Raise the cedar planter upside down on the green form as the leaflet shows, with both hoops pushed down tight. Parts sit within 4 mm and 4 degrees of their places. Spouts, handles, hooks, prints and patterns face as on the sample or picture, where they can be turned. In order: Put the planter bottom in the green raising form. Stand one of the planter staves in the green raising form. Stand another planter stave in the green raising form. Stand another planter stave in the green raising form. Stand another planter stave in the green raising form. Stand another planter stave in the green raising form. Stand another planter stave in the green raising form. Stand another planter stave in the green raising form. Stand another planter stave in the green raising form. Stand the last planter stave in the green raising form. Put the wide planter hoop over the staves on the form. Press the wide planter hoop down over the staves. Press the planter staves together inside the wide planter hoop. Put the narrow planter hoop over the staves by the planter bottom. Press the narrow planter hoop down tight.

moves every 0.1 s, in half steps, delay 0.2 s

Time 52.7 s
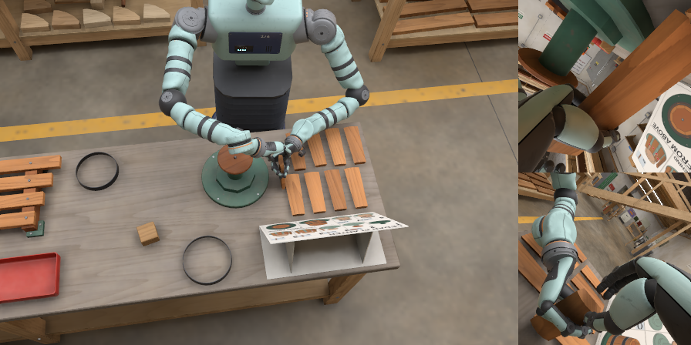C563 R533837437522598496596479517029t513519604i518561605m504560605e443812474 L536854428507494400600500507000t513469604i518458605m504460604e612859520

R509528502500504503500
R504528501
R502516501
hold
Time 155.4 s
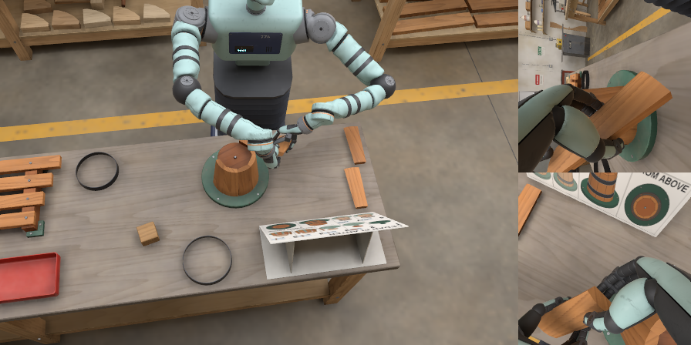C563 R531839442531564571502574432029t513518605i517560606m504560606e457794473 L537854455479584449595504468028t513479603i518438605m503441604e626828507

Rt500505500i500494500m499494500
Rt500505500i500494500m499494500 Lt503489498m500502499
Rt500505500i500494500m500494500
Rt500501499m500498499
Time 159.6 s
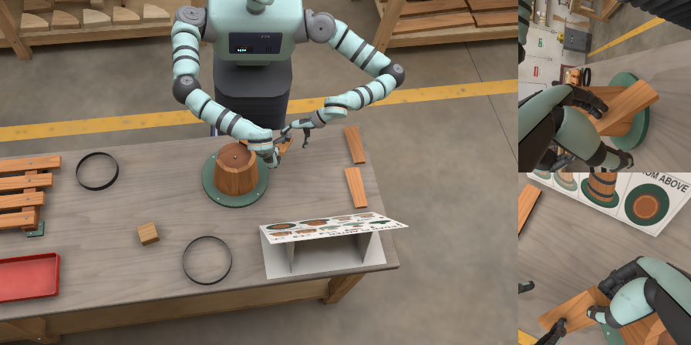C563 R531839442531564571502574432011t513526605i519550605m504550605e457794473 L552848455484589458597506476061t513497605i518424605m503424605e634818514

R487492515490498502500 L587520463522482495500
R477488528483494504500 L586518465522484495500
R468484539476492507500 L586518465522484495500
R465482546471490507500 L586520465522482495500
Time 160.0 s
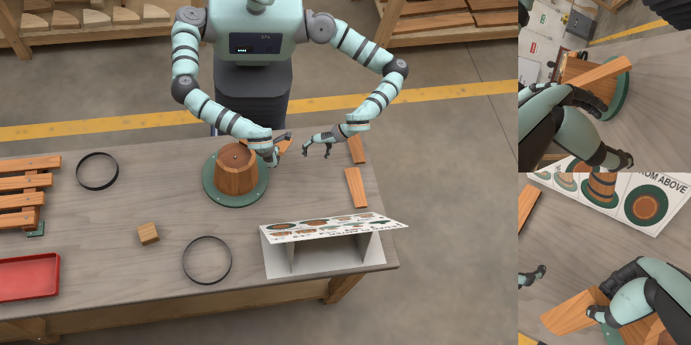C563 R530839444529568568502570429011t514527605i517550605m504550605e452791473 L572853446491596472599507490061t513497605i518424605m503424605e636816516

R463480548468490507500 L586518465521482497500
R462482549468490510500 L585520463521482497500
R462484549468488510500t501517494m500496499 L583524465521484494500
R461484548470488509500 L579530467519486495500
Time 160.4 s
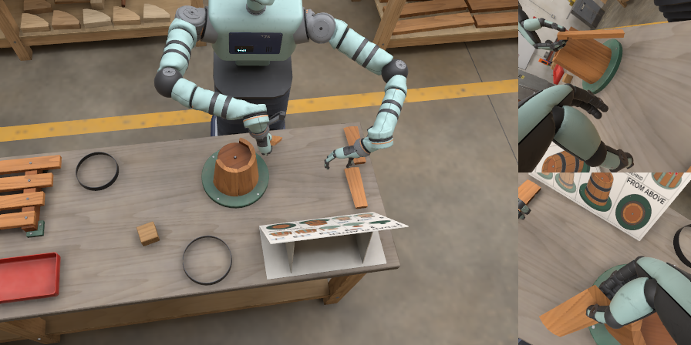C563 R522836453520583552504552415011t514527605i517550605m504550605e440783475 L592858438495599488600505504061t513497605i518424605m503424605e633816511

R455488546470490509500 L557534477511490496500
R450492545468490510500 L533536488504496495500
R443496544468490510500 L514522496501498496500
R437502539468490510500
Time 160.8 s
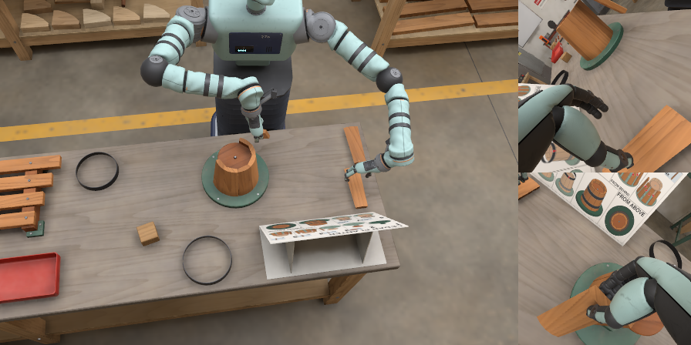C563 R513835462511594531508530405011t514527604i517550605m504550606e431775480 L607866432497600500599503513061t513497605i518424605m503424605e628819505

R428512521471492510500 L496498502
R426520502475494508500
R444520480485496506500
R465516466492500504500t500517494m500495498 L497496503500500500500
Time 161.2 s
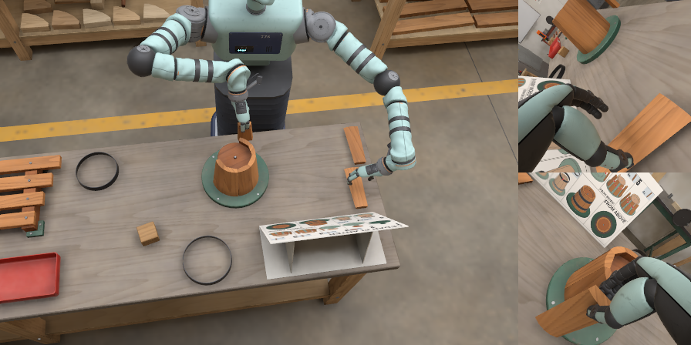C563 R499837468502600509513508401011t514527604i517550605m504550606e420774485 L608868432498600500599502514061t513497605i518424605m503424605e627819504

R485510477
R497502495
hold
hold
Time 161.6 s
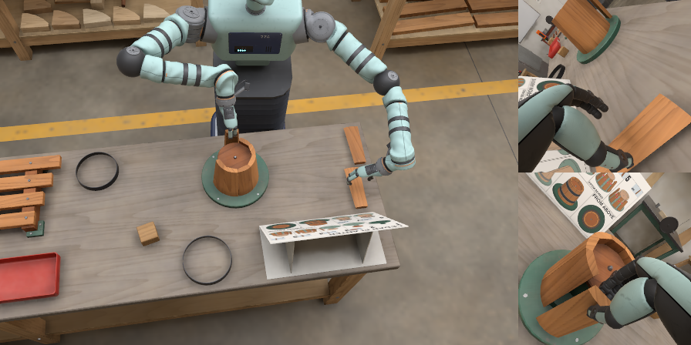C563 R492841463500600503514503401011t513527604i517550605m503550606e416778486 L608868432498600500599502514061t513497605i518424605m503424605e627819504

hold
R497496500
L497496500
hold
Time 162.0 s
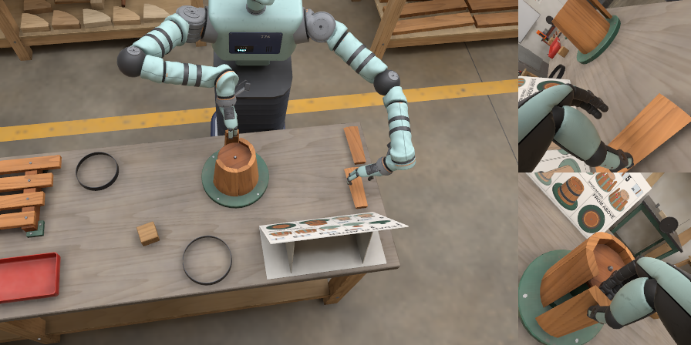C563 R492840463500600503514503401011t513527604i517550605m503550606e416777486 L608868432498600500599502514061t513497605i518424605m503424605e627819504

hold
hold
R499502494496498499500 L496516505500500497500
R501506486491496498500 L496538505501500496500
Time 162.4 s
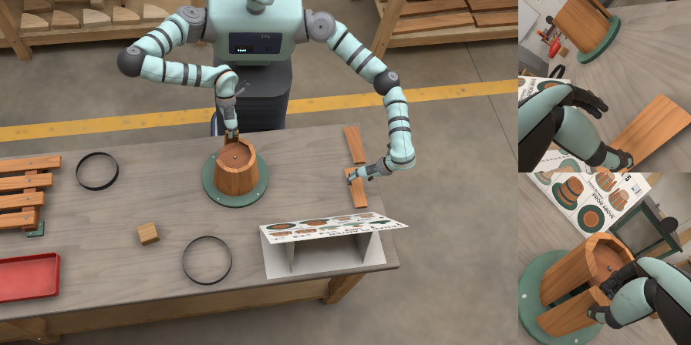C563 R492840462500600503514503401011t513527604i517550605m503550606e416777486 L608868431498600500599502514061t513497605i518424605m503424605e627819504

R503506484491496498500 L496546505501500496500
R503502487 L498544506
R503500490497500500500 L498538506500500497500
R502500494500500500500 L499526504t500498500i500504500m500503500
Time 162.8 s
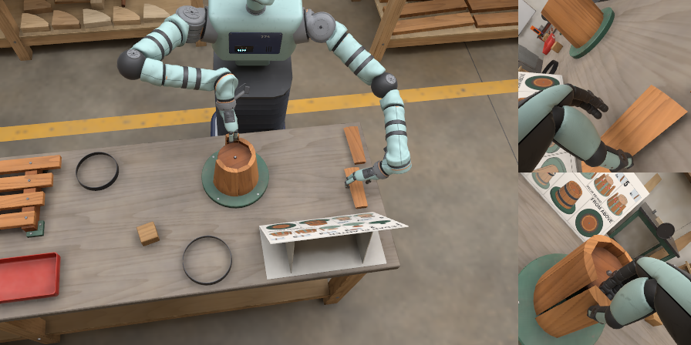C563 R493842459501600498516498401011t513527604i517550605m503550606e416780485 L608878432501600501599499514061t513497605i518424605m503424605e626824504

R499500494 L497512503t500495500i500506500m500505500
R499500494503500500500t501512496i500491497m500496499 Li500506500m500505500
R499500494t500504499i500497499m500499500 Lt500496500i500506500m500505500
R500498497503500500500t500499500i500501500m500501500 Lt500496500i500506500m500505500
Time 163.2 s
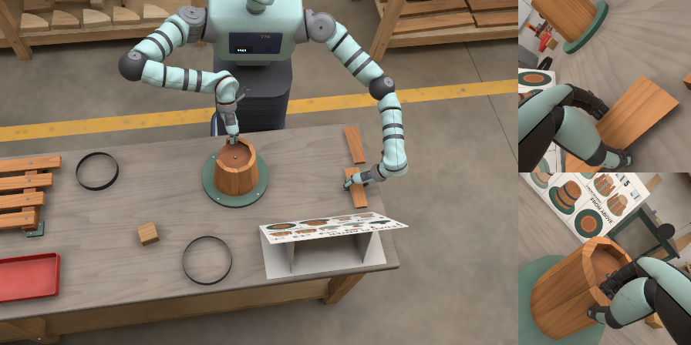C563 R494843457501600499516499401011t513527604i517550606m503550606e417781484 L608882432502600500599498514053t513494605i518429605m503428605e625826504

Rt500499500i500501500 Lt500501500i500501500m500505500
Rt500498500i500502500m500502500 Lm500502500
Rt500498500i500502500m500502500 Lt500493500i500504500
R499494502t500495500i500506500m500506500 Lt501485499i500508500m500502500
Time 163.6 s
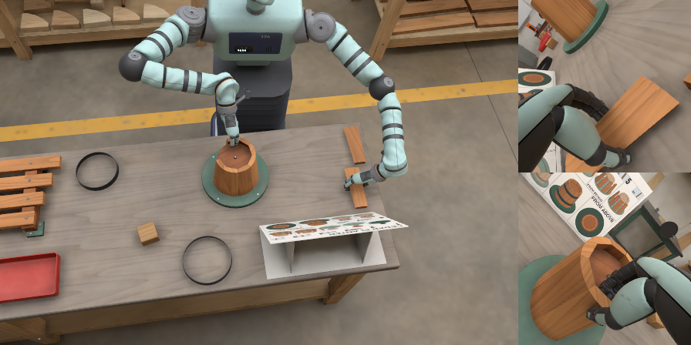C563 R494843456501600501516500401015t512525605i517552606m503552606e417781484 L608882432502600500599498514050t513495605i518431605m503432605e625826504

R499480502t500494500i500508500m500508499 Lt501481498i499511499m500504499
R497464503 L499494502
R497460503t500498500 L500482503t501484498i499513498m500508499
R497464503m500501500 L499472504t500487498i500513498m500507499
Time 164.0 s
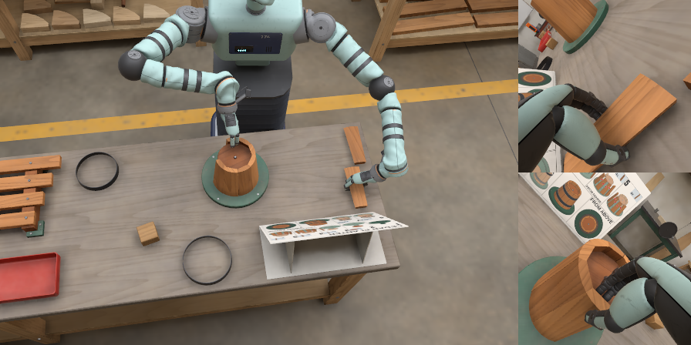C563 R494839456501600500516500401028t512519605i517559606m503559605e416779485 L608882432502600500599498514038t513485604i517435605m503434605e625826504

R499476502i501500500 L497468503t500490498i500513498m500507499e504480498
L497468503t500489498i500513498
L496478502i500512498
Lt501488498
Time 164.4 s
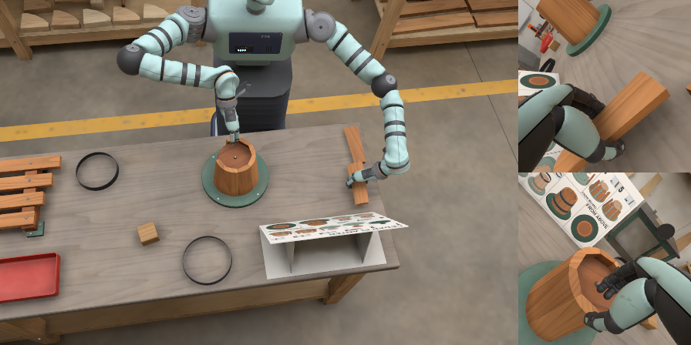C563 R494834456501600500516500401029t512519605i518561606m503560605e416776486 L608876432502600500599498514030t513482603i518440605m503439604e627822504

hold
hold
R509492495506502499500 L497466503
R523488485514502496500 L491436505497502500500
R535488480519504492500 L468424510490506502500
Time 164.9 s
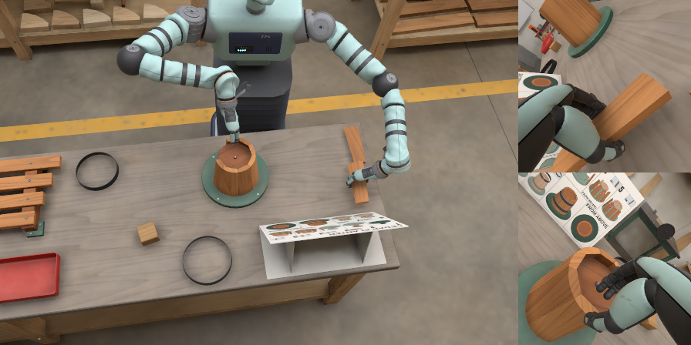C563 R494834456501600501516501401029t512519605i518560606m503560605e417776486 L608875432502600501599498514030t512482604i518440605m503439604e627820505

R540486473522504492500 L445426517482508503500
R544484472525504492500 L421446523476512504500
R545486470525506492500 L405466528471516504500
R545490470525506492500 L398478530466516506500
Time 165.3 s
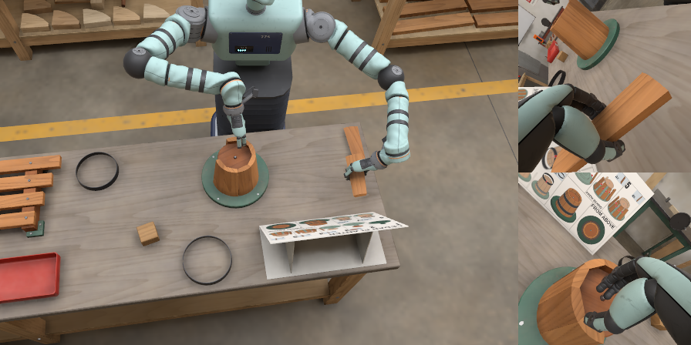C563 R503832450506598517514516402029t512519605i518560606m503560605e425776482 L599860434501600490600500509030t512482604i518440605m503439604e633815511

R545490470525506492500 L396482529468516507500e507514516
R545490470525506492500 L396484529468518507500e501516508
R545492470525504492500 L395486530466518506500
R544492472525506492500 L396484529466518506500
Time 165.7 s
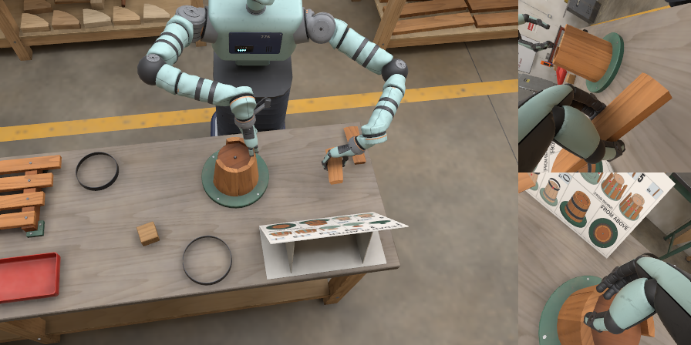C563 R514829444513592536511535407029t512519605i518560606m503560605e437779477 L577855440495594467600504496030t512482604i518440605m503439604e635818516

R546494473525506492500 L396484529468518507500
R544494472523506491500 L396484529468518507500
R541496472522506492500 L400486527469516506500t503488498
R533498478518504494500 L416488524473514504500
